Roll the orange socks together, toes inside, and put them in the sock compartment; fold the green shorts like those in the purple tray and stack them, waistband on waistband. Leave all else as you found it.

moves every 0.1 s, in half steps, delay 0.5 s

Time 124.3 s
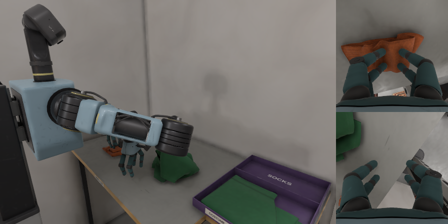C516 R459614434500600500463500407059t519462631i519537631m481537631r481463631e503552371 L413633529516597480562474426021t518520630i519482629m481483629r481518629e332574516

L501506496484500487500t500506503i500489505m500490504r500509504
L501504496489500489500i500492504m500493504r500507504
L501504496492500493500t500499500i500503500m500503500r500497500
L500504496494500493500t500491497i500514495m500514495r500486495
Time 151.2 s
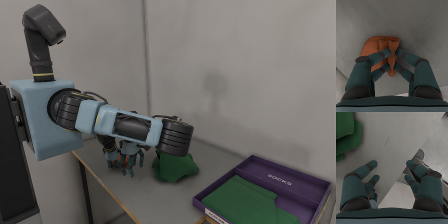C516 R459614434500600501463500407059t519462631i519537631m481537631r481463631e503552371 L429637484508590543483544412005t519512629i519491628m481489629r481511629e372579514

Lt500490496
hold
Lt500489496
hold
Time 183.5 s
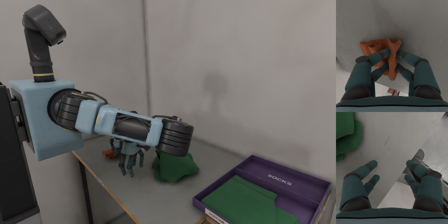C516 R459614434500600500463500407059t519462631i519537631m481537631r481463631e503552371 L422634510478592532551539424005t518512629i519491629m481488630r481512630e365572521

L534492447473494481500
L533492451473496481500t500489496
L531490454473496481500
L528490457473496481500
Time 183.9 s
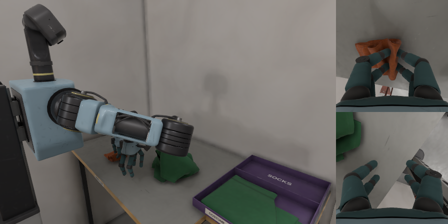C516 R459614434500600500463500407059t519462631i519537631m481537631r481463631e503552371 L427633502487597519556523421005t518512629i519491629m481488630r481512630e365572521

L526490461473496481500r500479490
L523492464475496481500
L522492468477498482500
L518492471479498483500t501488495i500516492e487504501
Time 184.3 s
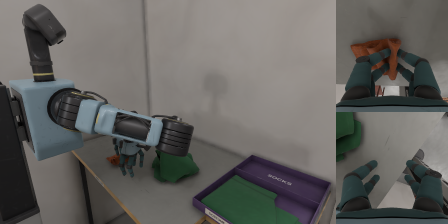C516 R459614434500600500463500407059t519462631i519537631m481537631r481463631e503552371 L434632493497600504560506420005t518513629i519491629m481489630r481513630e365574519

L517492474481498484500
L516492476481498484500
L515492478482498486500
L510494485487498490500
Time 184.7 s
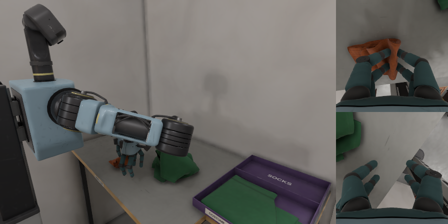C516 R459614434500600501463500407059t519462631i519537631m481537631r481463631e503552371 L439631486507599490561487422005t518513630i519491629m481489629r481513630e363576518

hold
hold
hold
hold
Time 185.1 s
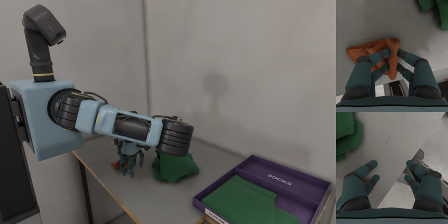C516 R459614434500600501463500407059t519462631i519537631m481537631r481463631e503552371 L442630481517596479560473425005t519513630i519491629m481489629r481513630e361577518

hold
hold
hold
hold
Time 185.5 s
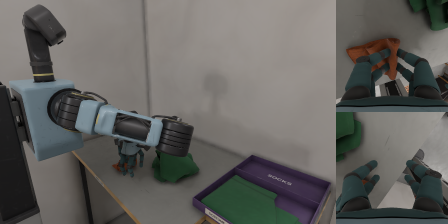C516 R459614434500600501463500407059t519462631i519537631m481537631r481463631e503552371 L444629479521594474560466427005t519512630i519491629m481489629r481513630e360578518

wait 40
L499494497494498493500
L497490497489498489500
L496486499484496485500
L496488499483496484500
L498490499481496484500
L498492499479496483500
L497494501478496480500
L497498501476496480500
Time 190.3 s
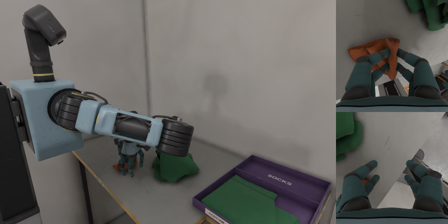C516 R459614434500600501463500407059t519462631i519537631m481537631r481463631e503552371 L444628479524592471559462429005t519512630i519492629m481489629r481513630e358578518

L495504502477496478500
L491510505477496478500i500516492
L488514508480496481500
L484514513484496485500
